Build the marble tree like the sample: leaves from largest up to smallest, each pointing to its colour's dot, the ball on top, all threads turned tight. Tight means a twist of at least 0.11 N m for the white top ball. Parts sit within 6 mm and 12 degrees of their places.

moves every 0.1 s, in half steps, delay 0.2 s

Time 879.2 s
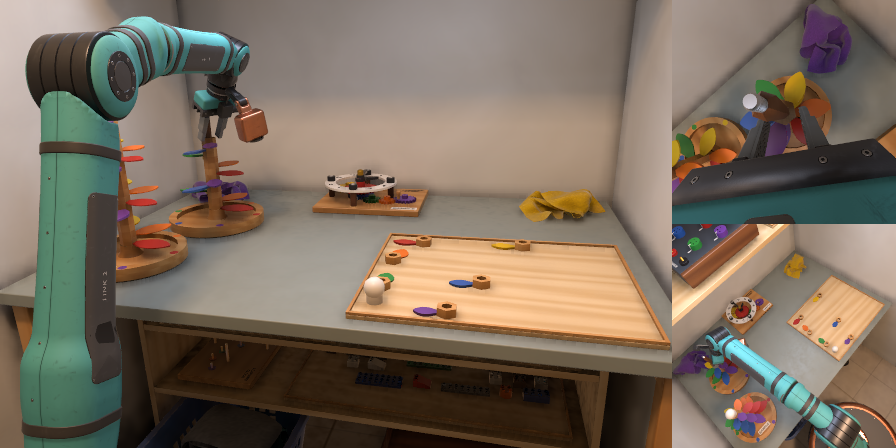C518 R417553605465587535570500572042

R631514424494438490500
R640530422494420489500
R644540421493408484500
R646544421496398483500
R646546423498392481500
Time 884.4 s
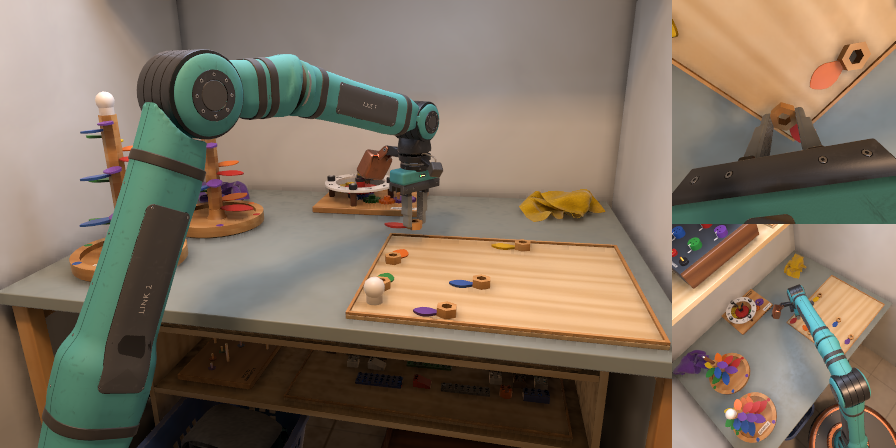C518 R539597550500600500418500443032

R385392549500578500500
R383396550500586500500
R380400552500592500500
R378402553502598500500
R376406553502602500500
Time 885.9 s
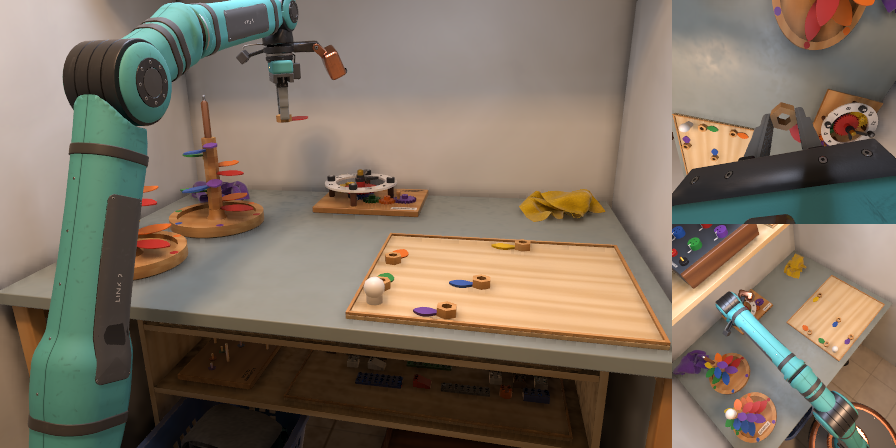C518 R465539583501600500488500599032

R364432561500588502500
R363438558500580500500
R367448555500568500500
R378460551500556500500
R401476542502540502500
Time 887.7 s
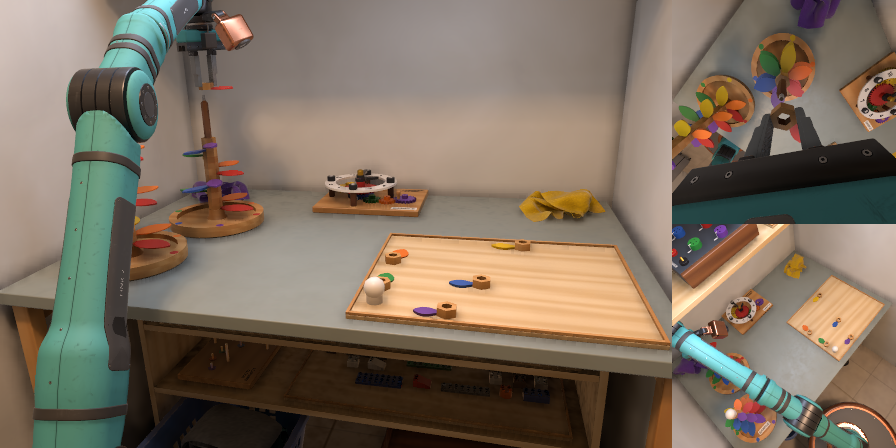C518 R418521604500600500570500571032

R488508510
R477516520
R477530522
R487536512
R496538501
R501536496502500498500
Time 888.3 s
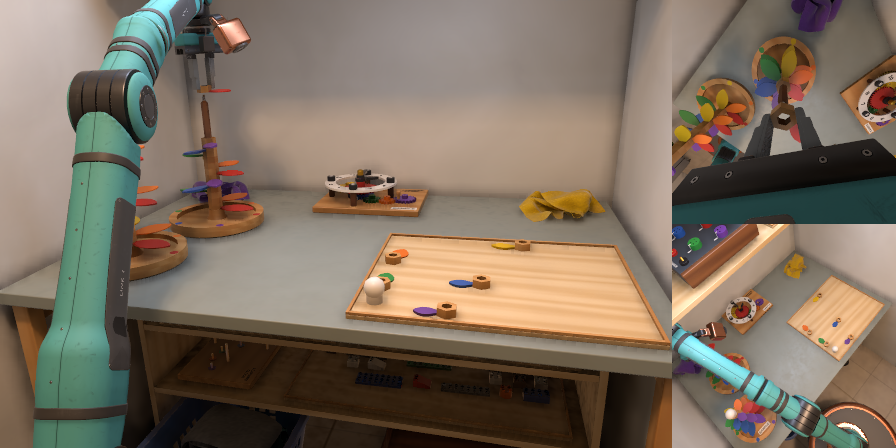C518 R416524607500600500570500571032

R501540496
R500544498504500501500
R500546498514500513500
R500546498527500528500
R500542498537500539500
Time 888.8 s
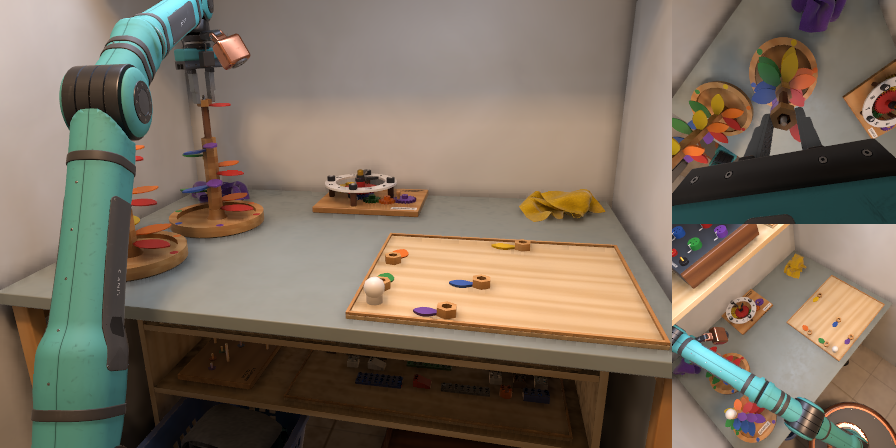C518 R415533607500600501570499571032

R500538498542502542500
R500540500544502542500
R500542500542502542500
R500548498531500529500
R500550498517500516500
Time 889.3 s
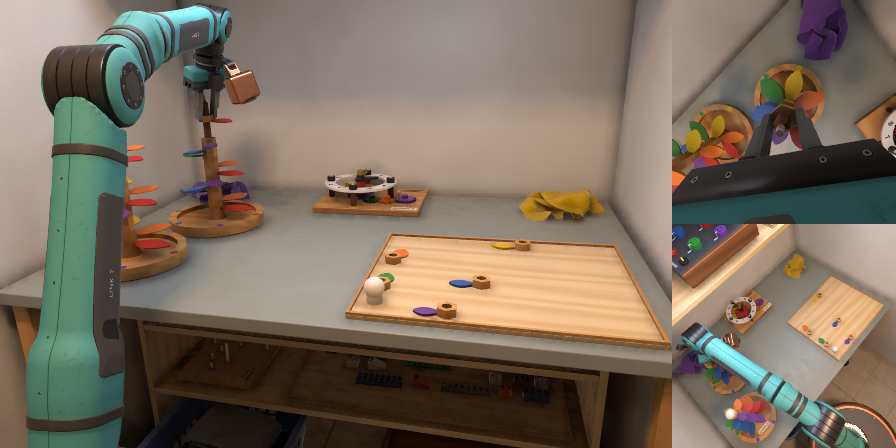C518 R415543607477594523570500571032

R500540498
R498522498502500500510
R500506498500500500500
hold
R500498498
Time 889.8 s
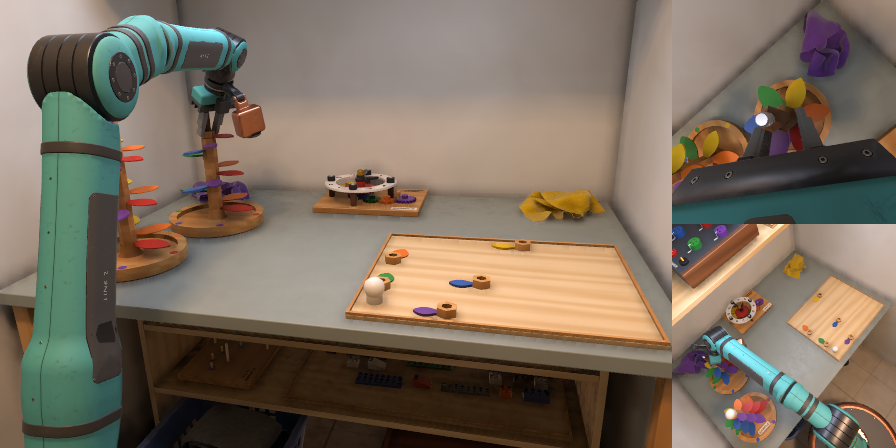C518 R415552608465587535570500571042

hold
hold
hold
R512480484
R529464469
R559460445498500498500
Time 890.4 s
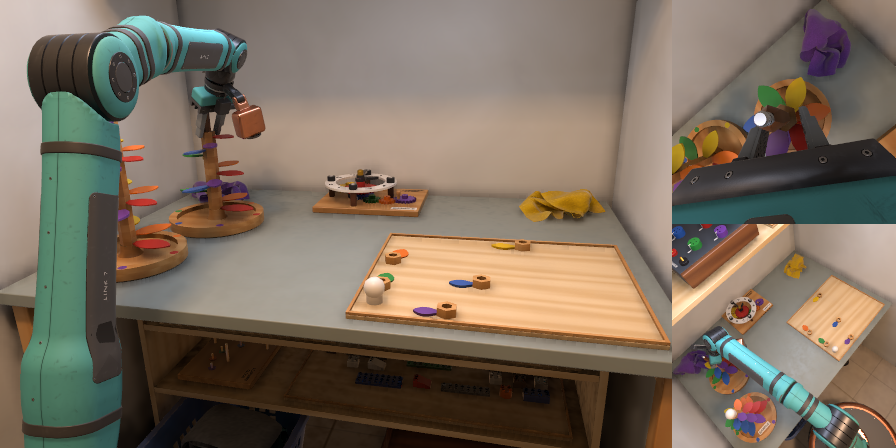C518 R415552608465587535570500571042

R585474426497498495500
R610500409493494492500
R624520400491492492500
R631538395490490490500
R633548396488490487500
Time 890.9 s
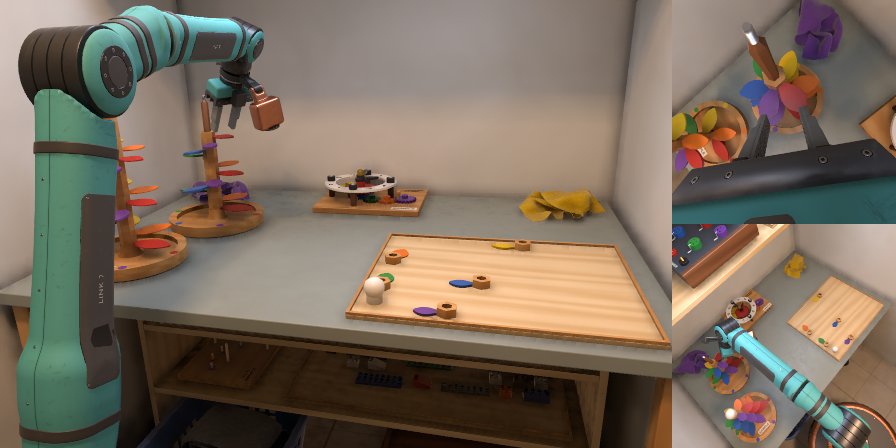C518 R430548595466588533569499572042

R631556393487490485500
R631558395485488483500
R631560395484488480500
R633562398484486480500
R633566398484486478500
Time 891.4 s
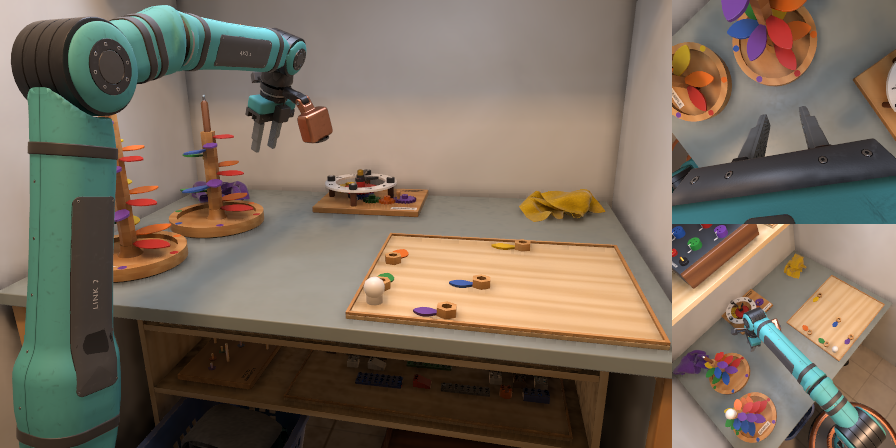C518 R457558574472593523563500577042

R633568398484486478500
R631568397484486478500
R630570399486488479500
R630570401488488479500
R630574401488488481500
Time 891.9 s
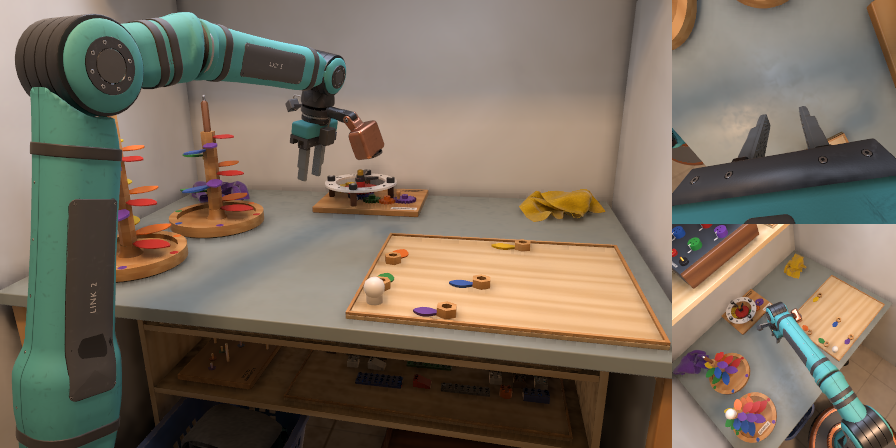C518 R485572553484598511555500583042

R627576403490488481500
R625578406489490483500
R615578412491492484500
R603574422493492486500
R581568440
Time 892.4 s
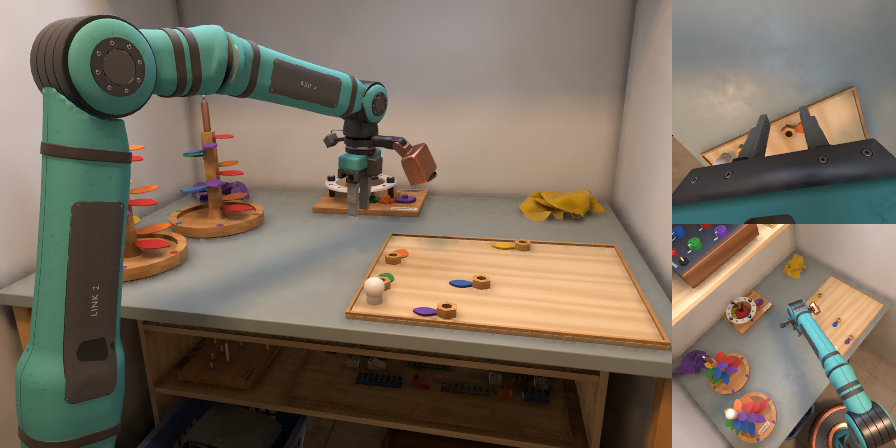C518 R511588533495600503548500588042

R556554457
R532538474
R515524487
hold
hold
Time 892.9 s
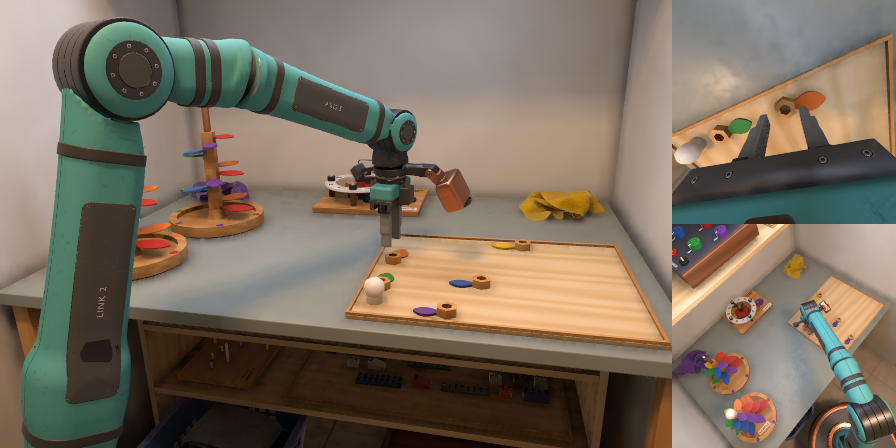C518 R525600523500600501546500589042

hold
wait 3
R496496501
hold
hold
hold
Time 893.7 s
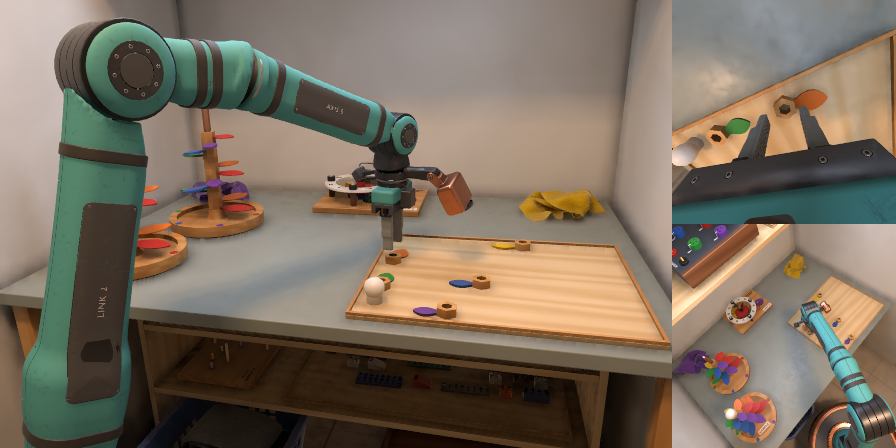C518 R526601523500600500546500589042

hold
R498518498
R498538500
R498546500
R498538500
hold
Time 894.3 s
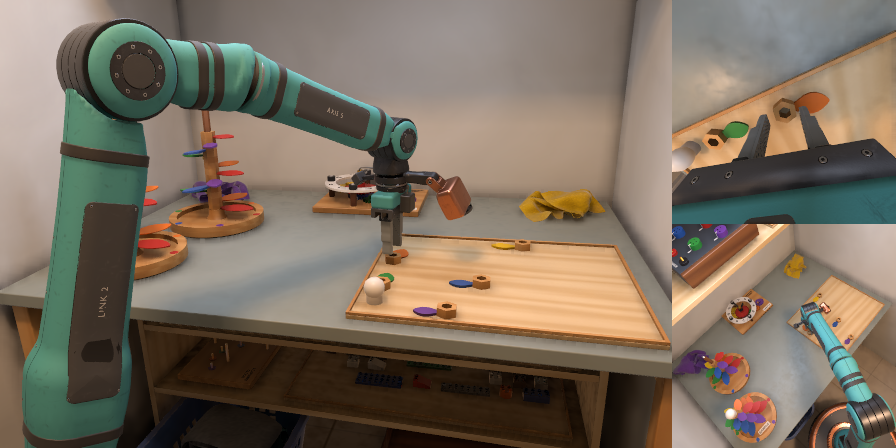C518 R526605523500600500546500589042

R498506498500500500488
hold
hold
hold
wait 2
R491474504
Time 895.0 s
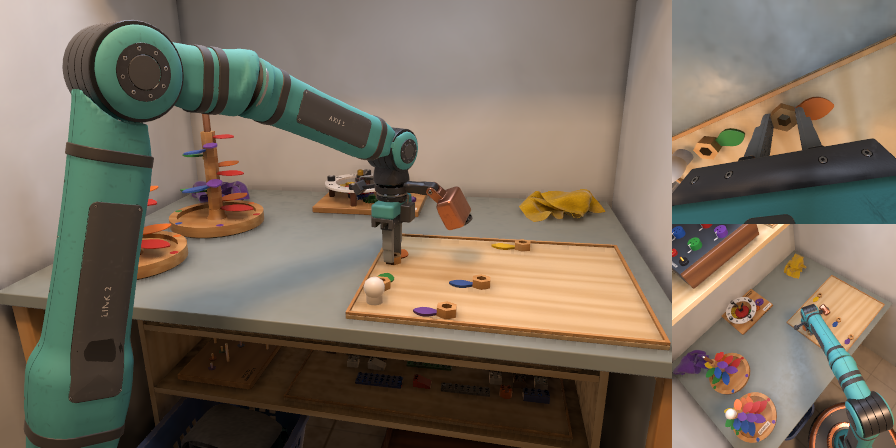C518 R526609523500600500546500589032

R483450511
R464416525
R444396539500502498500
R423384555500504500500
R408380566500506500500
R400382573500508500500
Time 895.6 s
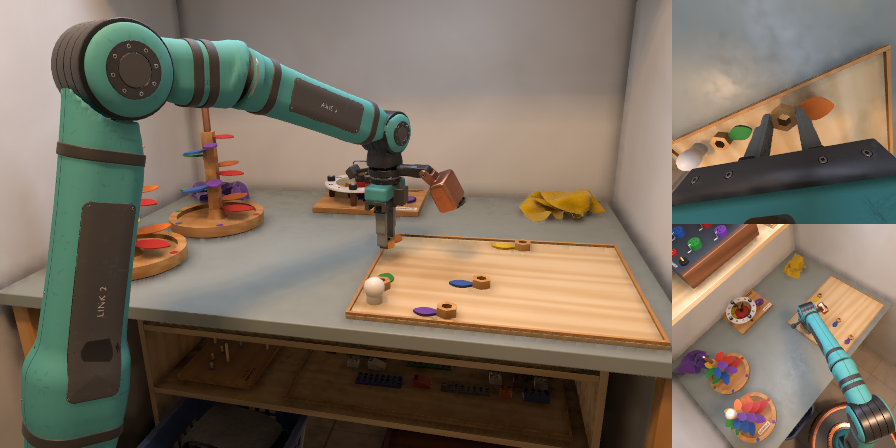C518 R521598526500600500546500589032

R395386578500508500500
R393390579500510500500
R388394582500510502500
R386396582500512502500
R386398584500512502500
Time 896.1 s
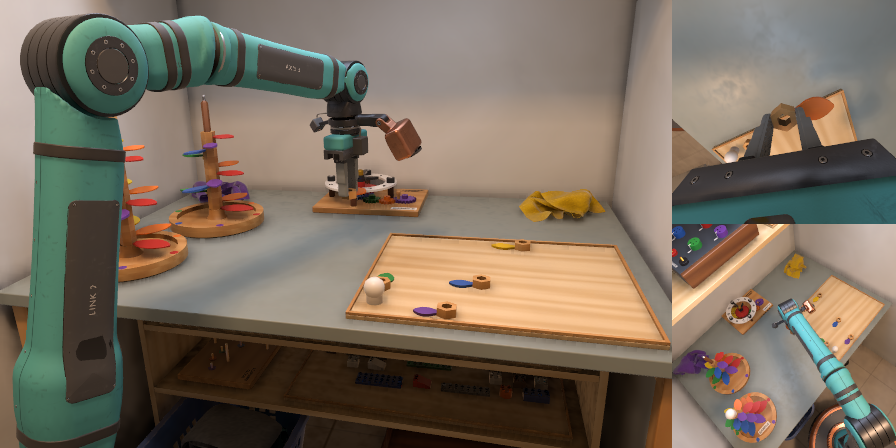C518 R502575541501600500551500586032

R385400586500512500500
R383404585502512500500
R381406587502512500500
R381408587502512502500
R381410589500510502500
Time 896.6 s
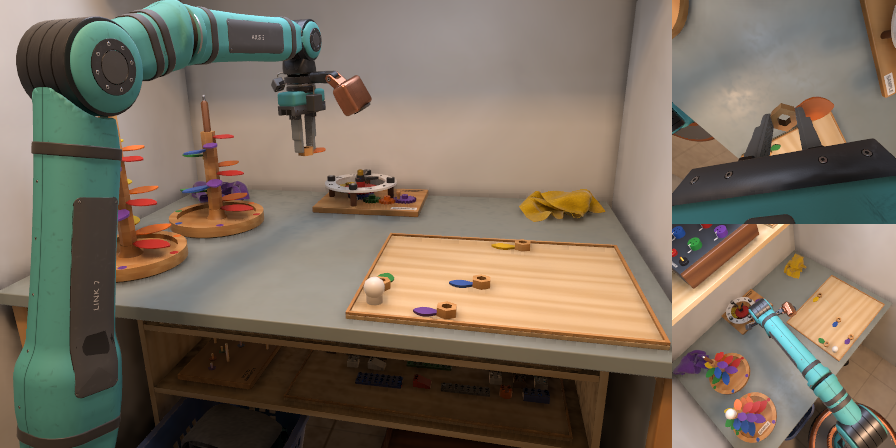C518 R478554559501600499558500582032

R381414589500510502500
R378418590500510500500
R376420590502510500500
R373424593502510500500
R375430594502508502500
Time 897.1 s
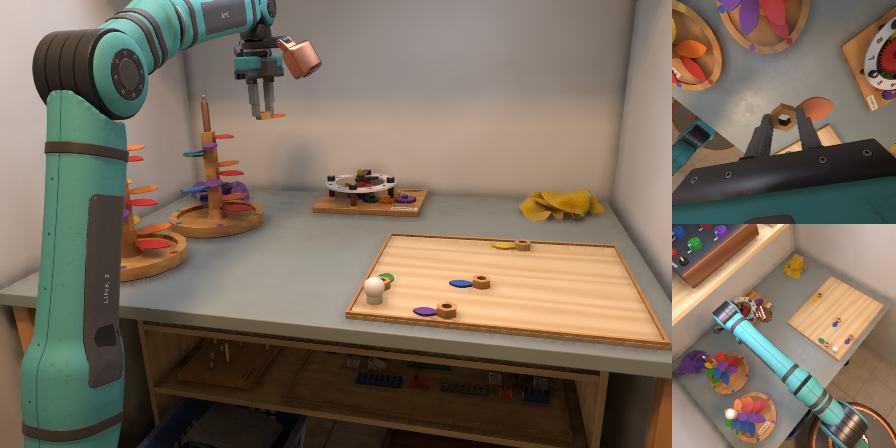C518 R454536577501600499564500577032

R380442591500508502500
R390456585500506502500
R408474568
R429488552
R456498533502502502500
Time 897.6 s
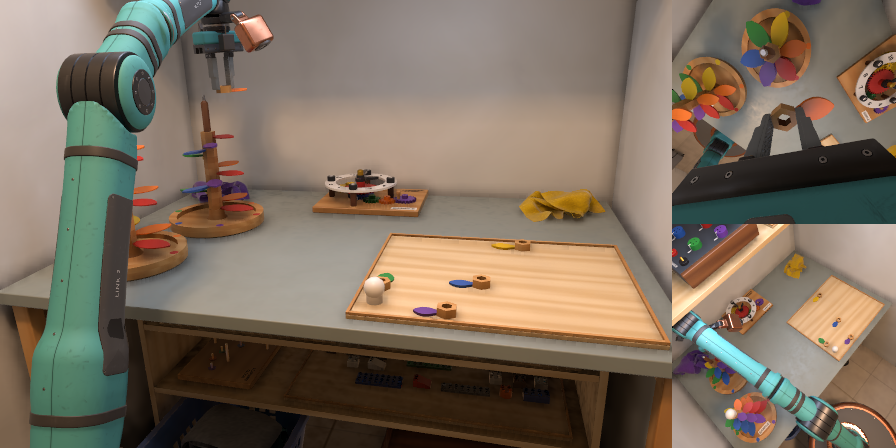C518 R428522596501600499569500572032

R476500517
R490502506
hold
hold
hold
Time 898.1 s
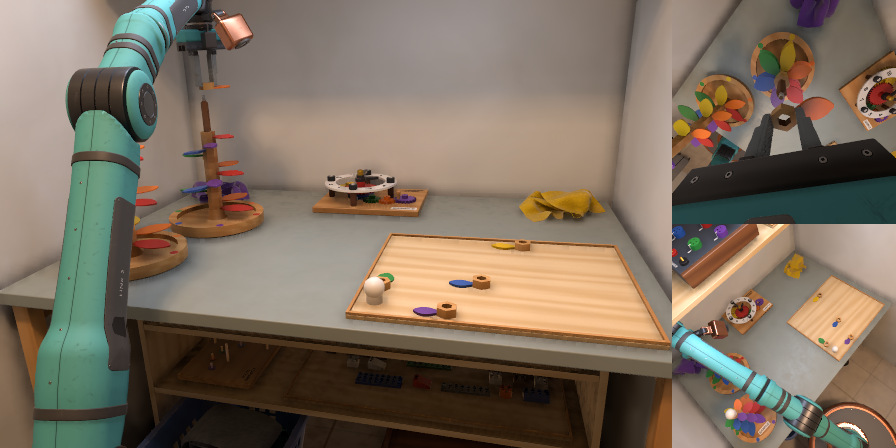C518 R418521604501600500570500571032

hold
hold
R503498497
hold
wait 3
R487506512
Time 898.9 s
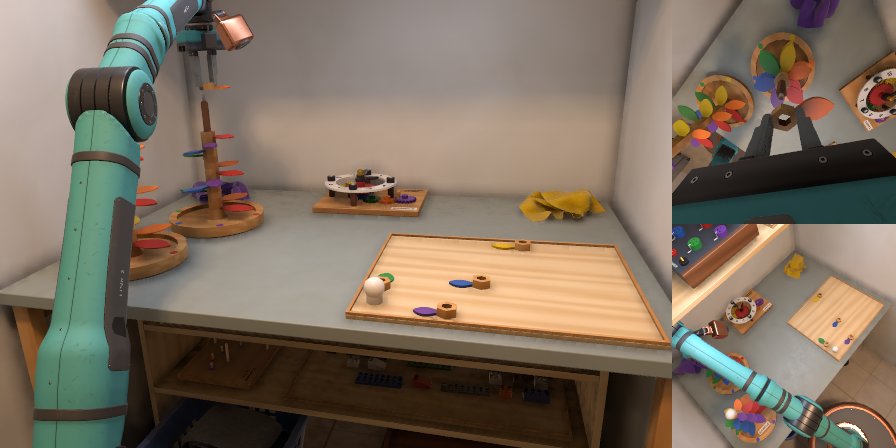C518 R418521604500600500570500571032

R476514524
R476528524
R485536513
R496538501
R499536496
R500542498
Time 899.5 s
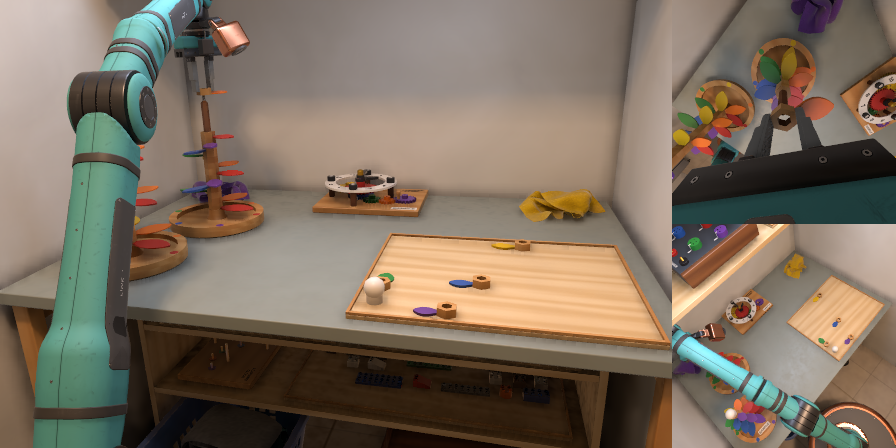C518 R415526608500600500570500571032

R500544498503500503500
R500546498514500513500
R500544498527500526500
R500542498537500537500
R500538498542500542500
